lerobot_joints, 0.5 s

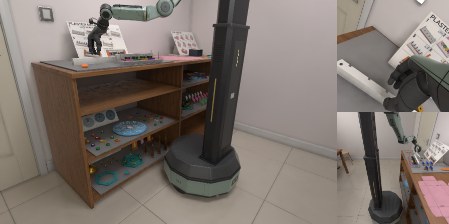R joints -54 34 56 -30 -68 57, 557 509 962, 0 0 -100, 100 4 0, 32, tips 19 30 149, 31 81 150, 8 82 150, -13 48 80. Torso joints 826. Base. Camera -679 1173 1045, 62 -70 -35, -74 -67 2
{"j1.pos": -53.7, "j2.pos": 34.3, "j3.pos": 56.1, "j4.pos": -30.3, "j5.pos": -68.3, "j6.pos": 57.2, "grip.pos": 28, "thumb_x.pos": 19.2, "thumb_y.pos": 30.0, "thumb_z.pos": 148.9, "index_x.pos": 30.7, "index_y.pos": 81.3, "index_z.pos": 149.7, "middle_x.pos": 8.0, "middle_y.pos": 81.9, "middle_z.pos": 150.3, "ring_x.pos": -13.5, "ring_y.pos": 48.3, "ring_z.pos": 79.7, "t1.pos": 826.1, "forward.pos": 0.0, "left.pos": 0.0, "turn_left.pos": 0.0}

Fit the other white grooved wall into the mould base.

{"j1.pos": -53.8, "j2.pos": 34.5, "j3.pos": 54.7, "j4.pos": -30.6, "j5.pos": -67.2, "j6.pos": 57.9, "grip.pos": 28, "thumb_x.pos": 19.2, "thumb_y.pos": 30.1, "thumb_z.pos": 148.9, "index_x.pos": 30.7, "index_y.pos": 82.0, "index_z.pos": 149.7, "middle_x.pos": 8.0, "middle_y.pos": 81.9, "middle_z.pos": 150.3, "ring_x.pos": -13.5, "ring_y.pos": 48.3, "ring_z.pos": 79.8, "t1.pos": 826.1, "forward.pos": 0.0, "left.pos": 0.0, "turn_left.pos": 0.0}
